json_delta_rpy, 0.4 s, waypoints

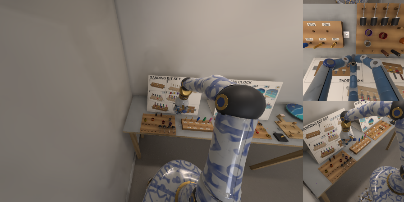R 519 159 947, 1 1 -100, 24 97 2, 8, tips 0 -12 146, 10 6 146, -11 6 146. Base. Camera 15 180 1542, 64 25 -72, 36 -93 0

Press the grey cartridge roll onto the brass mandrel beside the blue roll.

{"arm": {"position": {"x": 0.4, "y": -90.5, "z": 26.7}, "rotation": {"roll": -0.6, "pitch": 0.3, "yaw": 0.0}, "grip": 0.00, "thumb": {"thumb_x": 0.0, "thumb_y": 4.3, "thumb_z": -1.8}, "index": {"index_x": -7.8, "index_y": -3.4, "index_z": -4.0}, "middle": {"middle_x": 6.6, "middle_y": -3.9, "middle_z": -3.4}}, "base": {"forward": 0.1, "left": 0.0, "turn_left": 0.0}}
